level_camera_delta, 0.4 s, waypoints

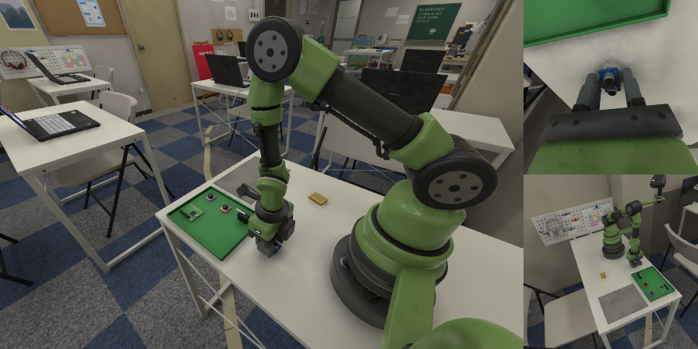R 21 402 291, 0 100 0, 61 0 79, 37. Camera 423, 0 58 81, 100 0 0

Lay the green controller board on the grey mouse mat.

R500490500500500500502
